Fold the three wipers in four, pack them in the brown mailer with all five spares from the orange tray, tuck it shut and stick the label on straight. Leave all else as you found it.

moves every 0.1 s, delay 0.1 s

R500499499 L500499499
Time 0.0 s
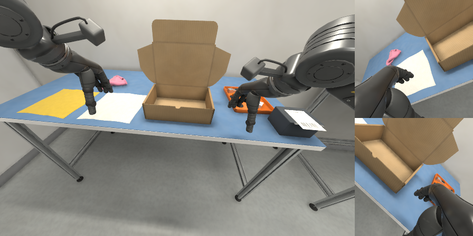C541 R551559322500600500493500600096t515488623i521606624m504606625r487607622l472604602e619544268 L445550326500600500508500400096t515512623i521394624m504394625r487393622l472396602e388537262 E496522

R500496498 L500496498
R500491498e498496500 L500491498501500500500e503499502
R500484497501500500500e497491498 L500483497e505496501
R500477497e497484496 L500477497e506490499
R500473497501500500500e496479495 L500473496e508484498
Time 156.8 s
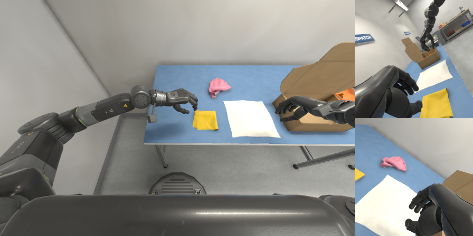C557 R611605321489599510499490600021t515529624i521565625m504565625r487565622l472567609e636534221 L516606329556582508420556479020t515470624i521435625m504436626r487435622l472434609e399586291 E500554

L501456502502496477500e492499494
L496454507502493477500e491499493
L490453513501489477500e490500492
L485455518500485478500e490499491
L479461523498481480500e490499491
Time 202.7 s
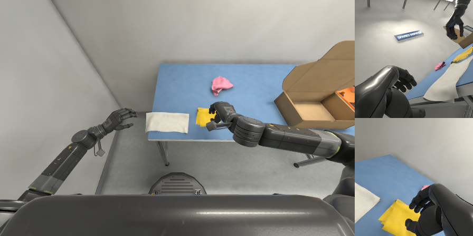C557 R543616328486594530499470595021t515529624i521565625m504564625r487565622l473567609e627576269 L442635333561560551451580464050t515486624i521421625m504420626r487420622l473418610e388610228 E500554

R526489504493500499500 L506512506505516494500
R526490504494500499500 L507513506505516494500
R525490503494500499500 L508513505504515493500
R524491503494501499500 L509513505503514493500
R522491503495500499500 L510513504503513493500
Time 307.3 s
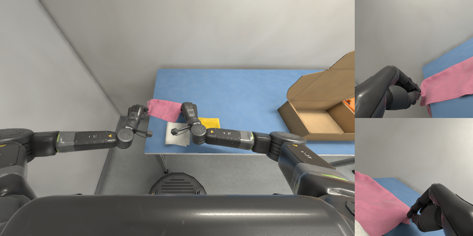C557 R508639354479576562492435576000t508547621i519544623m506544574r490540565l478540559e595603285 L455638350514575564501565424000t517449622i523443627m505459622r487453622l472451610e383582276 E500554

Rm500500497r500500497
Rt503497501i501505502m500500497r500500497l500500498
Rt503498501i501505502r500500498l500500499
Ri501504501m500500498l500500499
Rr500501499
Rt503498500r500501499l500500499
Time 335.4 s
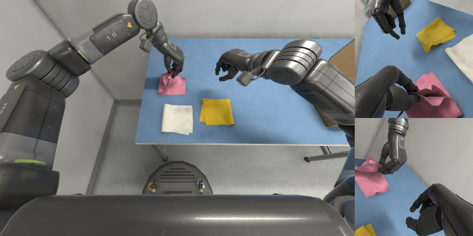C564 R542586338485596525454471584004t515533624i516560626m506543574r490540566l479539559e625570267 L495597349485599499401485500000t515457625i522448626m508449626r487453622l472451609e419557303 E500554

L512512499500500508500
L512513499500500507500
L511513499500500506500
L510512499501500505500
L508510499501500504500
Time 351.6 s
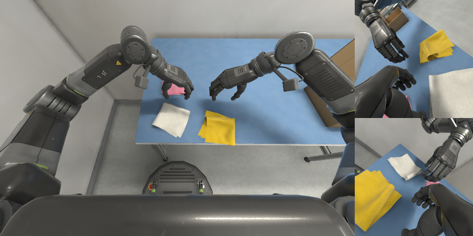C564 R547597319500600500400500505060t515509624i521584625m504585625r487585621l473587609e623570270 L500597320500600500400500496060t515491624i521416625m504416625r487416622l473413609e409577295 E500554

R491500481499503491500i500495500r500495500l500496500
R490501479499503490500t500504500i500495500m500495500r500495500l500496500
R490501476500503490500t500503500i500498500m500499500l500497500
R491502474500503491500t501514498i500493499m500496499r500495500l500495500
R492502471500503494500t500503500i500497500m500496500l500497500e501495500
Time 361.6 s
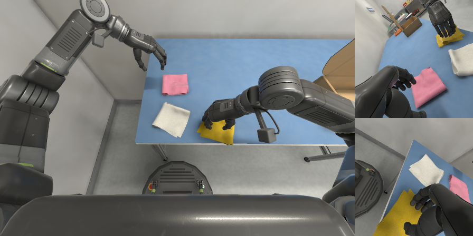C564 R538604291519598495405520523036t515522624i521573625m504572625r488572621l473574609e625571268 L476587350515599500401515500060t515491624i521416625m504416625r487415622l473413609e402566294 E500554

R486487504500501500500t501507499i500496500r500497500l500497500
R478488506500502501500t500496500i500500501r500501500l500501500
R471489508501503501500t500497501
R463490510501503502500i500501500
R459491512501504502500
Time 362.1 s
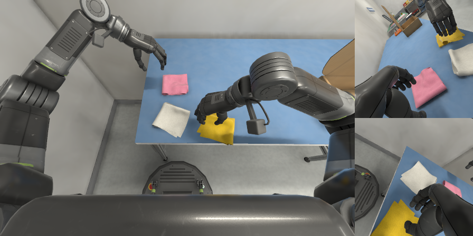C564 R528597294518598495405519526031t515524624i521570626m504570625r488570621l473572609e617571279 L475587350515599500401515500060t515491624i521416625m504416625r487415622l473413609e402566293 E500554

R456493512501504502500
R456494512501504502500t500501500i500499500m500499500r500499500l500499500
R458497511501503502500
R460499511501503503500
R460502510501503502500
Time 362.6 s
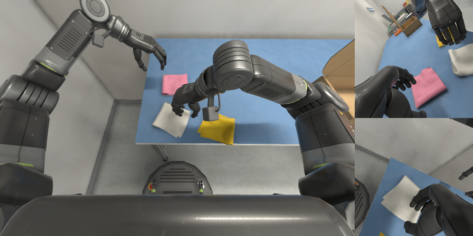C564 R507595300515599495406516532031t515524625i521570626m504570625r488570621l473572609e597572295 L476587349515599500401515500060t515491624i521416625m504416625r487415622l473413609e402566293 E500554

R459504510501503502500
R459506510502503502500
R462508509
R468509507501502502500
R476510505
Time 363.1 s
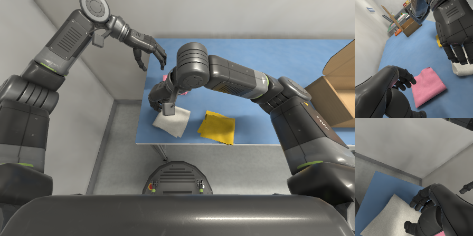C564 R487598305512599496408513536030t515524625i521569626m504570625r488570621l473572609e579574302 L476587349515599500401515500060t515491624i521416625m504416625r487415622l473413609e402566293 E500554

R486511503501501502500
R493512501
R498515500
R500516499
R501511499
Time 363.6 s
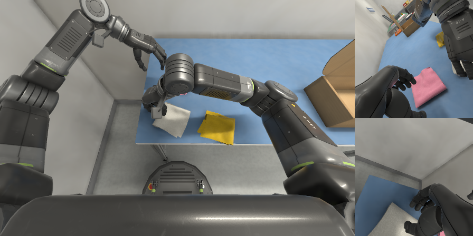C564 R481605307510599496408511537030t515524625i521569626m504570625r488570621l473572609e574578302 L476587349515599500401515500060t515491624i521416625m504416625r487415622l473413609e402566293 E500554

hold
hold
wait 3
R502498499
hold
hold
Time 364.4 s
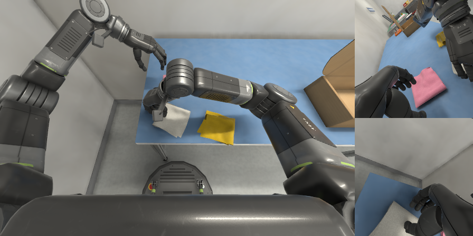C564 R482607306510599496408511537030t515524625i521569626m504570625r488570621l473572609e574580301 L476587349515599500401515500060t515491624i521416625m504416625r487415622l473413609e402566293 E500554

R501499499
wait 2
R501500499
R501502500500501500500
R501503500
R500504500
R500504499
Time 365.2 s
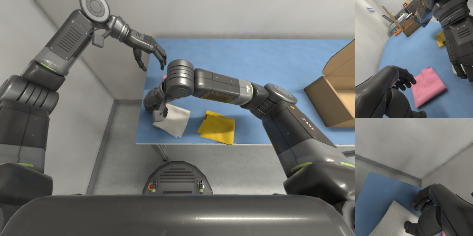C564 R482608307510599496408511538030t515524625i521569626m504570625r488570621l473572609e575580301 L476587349515599500401515500060t515491624i521416625m504416625r487415622l473413609e402566293 E500554

R500504499500500501500
R501503499
Re502498500
hold
hold
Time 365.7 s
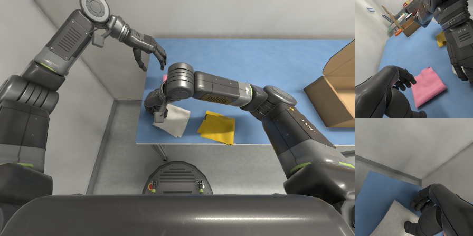C564 R482610307509600496408510538030t515524625i521569626m504570625r488570621l473572609e575581300 L476587349515599500401515500060t515491624i521416625m504416625r487415622l473413609e402566293 E500554

Rt500501500i500499500
R502499499500500499500t500503499r500495500l500495500
R503499498499500498500t500508498i500495499m500498500r500494500l500494500
R503499498t501514496i500492498m500497499
R503499498499500498500t501513497i500493498m500497499
R503499498499500498500t501513496i499493498m500496499r500499500l500499500
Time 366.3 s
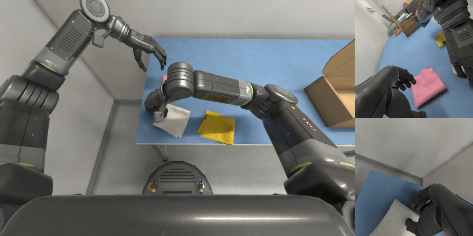C564 R483610306511599495408512538019t516532623i521565625m504568625r488564621l472566609e575580301 L476587349515599500401515500060t515491624i521416625m504416625r487415622l473413609e402566293 E500554

R503499498499500497500t501511497i499494499m500496499r500498500l500498500
R503499498499500497500i500494499m500496499
R503499498499500496500t500505498i500495499m500496499r500497500l500497500
R503499498498500495500t500506499i500494499m500496500r500497500l500497500
R503499499498500494500t500506498r500497500
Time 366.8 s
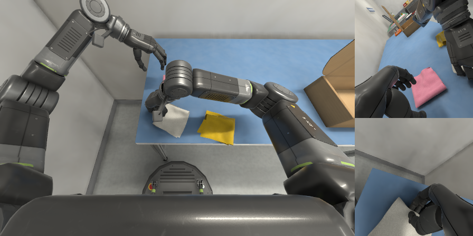C564 R484610306516599493409517538001t517545620i521559624m504562623r488562621l472564609e574579302 L476587349515599500401515500060t515491624i521416625m504416625r487415622l473413609e402566293 E500554

R503499499498500495500t500507498i500493498m500497500l500498500
R502500499498500496500t501508497i500492497m500496499r500497500l500497500
hold
Ri499491497
hold
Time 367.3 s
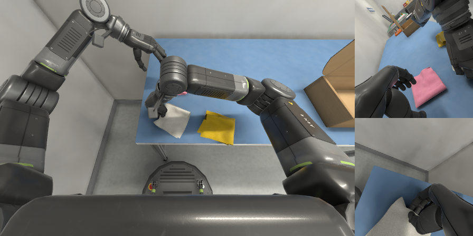C564 R485609306523597490411525537000t517545620i521559624m504560624r488558621l472559609e571577303 L476587349515599500401515500060t515491624i521416625m504416625r487415622l473413609e402566293 E500554

Rt500509496r500499500
Rm500497499l500499500
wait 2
R501496499t502519490i500485494m500494498r500499500
R501492499t504527485i500480492m501492497
R501488498t504528484i499479491m501492497
R502487498t503528483m501491496r500499500l500499500
R504485498t503528483i497477490m500490496r500498500l500498500
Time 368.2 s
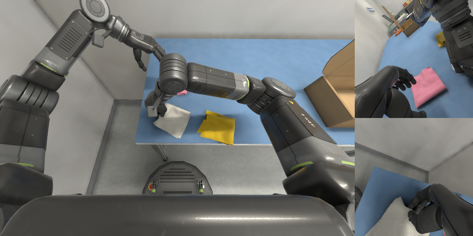C564 R485607305523597490411525537000t517546620i523559625m504559624r488556621l472558609e571576303 L476587349515599500401515500060t515491624i521416625m504416625r487415622l473413609e402566293 E500554

R505485498
R506484497t506528483i502476490
R507483497t505528483m500493497r500499500l500499500
R508483496501499502500i499475489r500499500
R509483496501498503500t504528483m501493497l500499500
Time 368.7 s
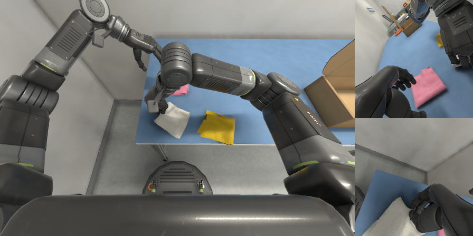C564 R487600305523597490411525537000t516548620i521560625m504554623r488554622l472556609e572572304 L476587349515599500401515500060t515491624i521416625m504416625r487415622l473413609e402566293 E500554

R511483495502498505500r500499500
R512482495502498505500r500499500l500499500
R512482494502497506500i495475489m500492497
R512482494502497506500r500499500
R513483494502497505500t504528483l501499500
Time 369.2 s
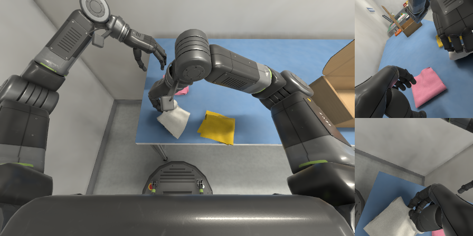C564 R492592303516599494408517534000t517549620i524559626m504554623r488552622l472554609e578570303 L476587349515599500401515500060t515491624i521416625m504416625r487415622l473413609e402566293 E500554

R513483494501498504500t504529482i496474488r500499500
R513483494501498504500m501492496r500499500l500499500
R512483494501498504500l500499500
R512484494501498503500
R512484494501498503500
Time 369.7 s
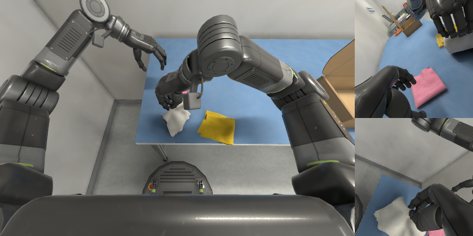C564 R497584300508600497405509531000t516549620i523560626m504554623r488551622l472553609e586569301 L476587349515599500401515500060t515491624i521416625m504416625r487415622l473413609e402566293 E500554

R512485495501498503500
R511486495501498503500
R510487495501499502500
R510487495501499502500
R510489495500499502500
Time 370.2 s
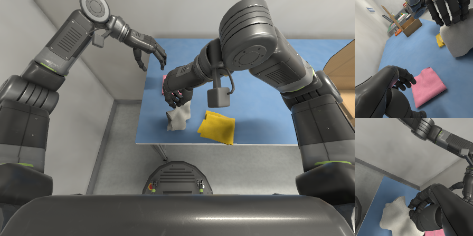C564 R502577298503600499404503528000t516549620i523560626m504554623r488551622l473553609e591567299 L476587349515599500401515500060t515491624i521416625m504416625r487415622l473413609e402566293 E500554

R509490495500499502500
R508491495
R507492497501499501500
R504495498
R502497499
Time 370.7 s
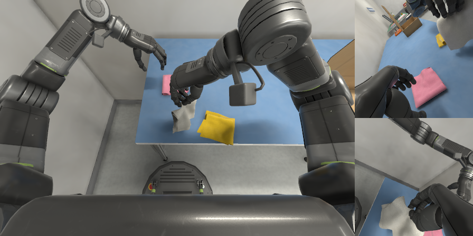C564 R506573297501600500404501527000t516549620i523560626m504554623r488551622l473553609e595565298 L476587349515599500401515500060t515491624i521416625m504416625r487415622l473413609e402566293 E500554

hold
hold
hold
hold
hold
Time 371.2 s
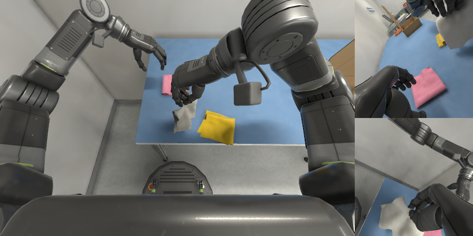C564 R507572297500600500403500526000t516549620i523560626m504554623r488551622l473553609e596565297 L476587349515599500401515500060t515491624i521416625m504416625r487415622l473413609e402566293 E500554

hold
hold
hold
hold
hold
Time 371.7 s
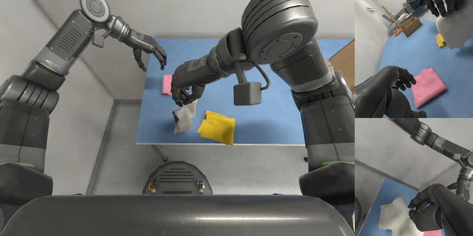C564 R507572297500600500404500526000t516549620i523560626m504554623r488551622l473553609e596565298 L476587349515599500401515500060t515491624i521416625m504416625r487415622l473413609e402566293 E500554

hold
hold
hold
R504498501500500501500 L502501499t500498500i500501500m500501500r500501500
R508497503500499501500 L504503498500500501500t500493500i500507500m500507500r500507500l500506500
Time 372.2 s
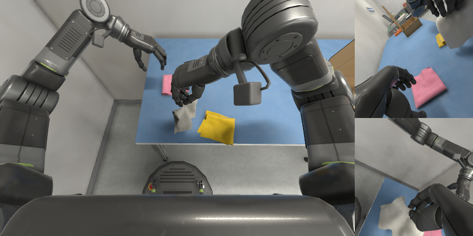C564 R507572297500600500404500526000t516549620i523560626m504554623r488551622l473553609e596565298 L476587349515599500401515500060t515491624i521416625m504416625r487415622l473413609e402566293 E500554

R511497505500498501500 L506505498t500488500i500512500m500512500r500512500l500511500
R513497505 L506506499501500501500t500499500i500501500m500501500r500506500l500506500
R514496507500498501500 L506507499501500501500t501488498i500505499m500502499r500505500l500505500
R515496507500497500500 L507507499t500499500i500503500m500503500r500503500l500501500
R516496508500497500500 L507507499500500502500t500497500i500505500l500503500
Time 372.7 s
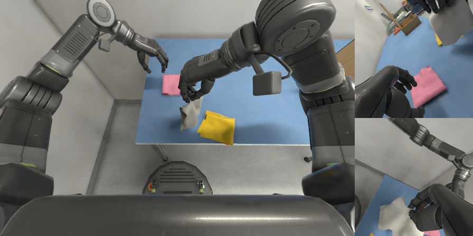C564 R513571300499600500403499523000t516549620i523560626m504554623r488551622l473553609e601566294 L478591349513599500401513500041t515479624i521424625m504423625r487426622l473423610e403567294 E500554

R517496508500497501500 L507508499t500500501i500503501m500504501l500502500
R517495509501497501500 L506508499t501487498i500506499m500502499
R518495510501497501500 L506509498500500501500t500499500i500501500m500501500
R518495510500497500500 L506509498
R519495511500496500500 L505509499500500501500t499505501
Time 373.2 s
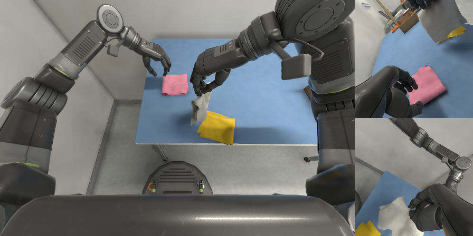C564 R521569305497600501402497518000t516549620i523560626m504554623r488551622l473553609e607567290 L481595349511599500401511500030t516474624i521430625m504428625r487428622l473426610e405569295 E500554

R519495511500496501500 L504508499
R519495511500496501500 L503508499501500501500t500498500i500502500m500503500r500502500l500502500
R519495511500496501500 L503508499t500495499i500503499m500502499l500503500
R519494511500496500500 L502507499t500499500i500502500m500502500l500501500
R519494512500496500500 L502507499l500501500
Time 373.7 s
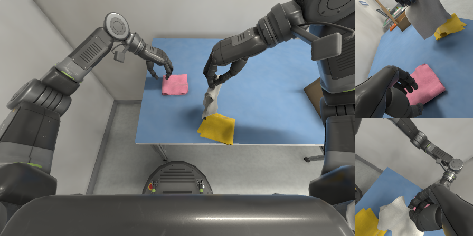C564 R529567310496600500401496512000t516549620i523560626m504554623r488551622l473553609e611567286 L483599349510600501400510500030t515475624i521431625m504430625r487429622l473427610e406571295 E500554

R518495512500495500500 L501507499
R517495511501495501500 L501506499
R517495511501495501500 L501505499
R517495511500496501500 L501505499
R516495511500497500500 L501506499e500500500
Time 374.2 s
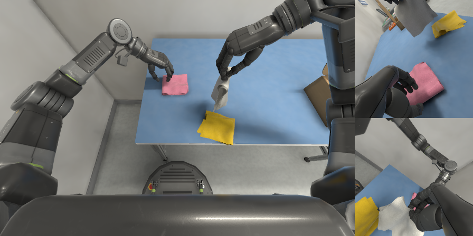C564 R539565317495600500400495503000t516549620i523560626m504554623r488551622l473553609e613567284 L484603349510600501400510500030t515476624i521431625m504431625r487430622l472428610e406573294 E500554

R514495509500498500500 L500506499
R513495509500498500500 L499506499
R513496508 L499507499
R512496507 L499507499
R511497506 L500506499
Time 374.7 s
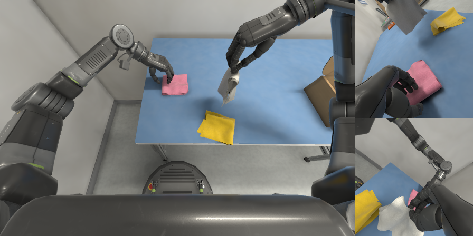C564 R546563322494600499400494500000t516549620i523560626m504554623r488551622l473553609e614566284 L484607349510600501400510500030t515476624i521431625m504431625r487430622l472428610e406573294 E500554

R509497505 L500505499
R505498503 L500503499
hold
hold
L499499499
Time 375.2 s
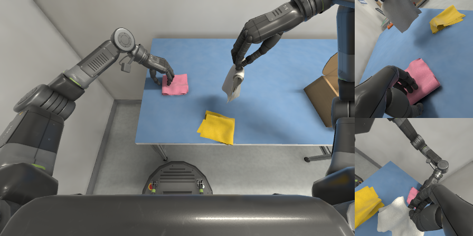C564 R550563324494600500400494500000t516549620i523560626m504554623r488551622l473553609e614565283 L484609349510600501400510500030t515476624i521431625m504431625r487430622l472428610e406575294 E500554

hold
hold
hold
R498499499
hold
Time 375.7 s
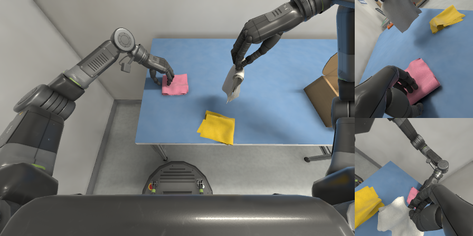C564 R550563324494600500400494500000t516549620i523560626m504554623r488551622l473553609e614565283 L484609349510600501400510500030t515476624i521431625m504431625r487430622l472428610e406575294 E500554

hold
hold
hold
hold
hold
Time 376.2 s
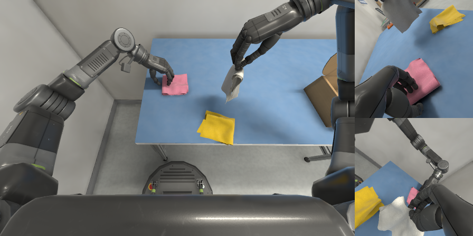C564 R549563324494600500400494500000t516549620i523560626m504554623r488551622l473553609e614565283 L484609349510600501400510500030t515476624i521431625m504431625r487430622l472428610e406575294 E500554

L501500499500500499500r500503500l500503500
L502500499t501493499i500504499m500502499r500507500l500507500
L503500499500500498500t500498500i500502500m500503500r500503500l500502500
L502499499500500497500t500496500i500504500m500505500r500505500l500504500
L502499499500500497500t500497500i500503500
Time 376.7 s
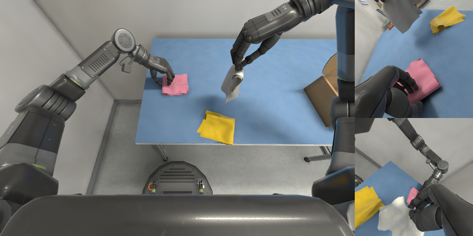C564 R549563324494600500400494500000t516549620i523560626m504554623r488551622l473553609e614565283 L485609349512599501401512500024t515472624i521433625m504433625r487435622l472432610e406575293 E500554

L502499499500500497500i500505500m500505500r500505500l500506500
L503499499500500496500t500497500i500504500m500505500
L502499499500500495500t500497500i500504500m500505500r500505500l500505500
L502499500500500495500t499497500i500505500m500505500
L501499499500500494500t500496500i500505500m500505500r500505500l500505500
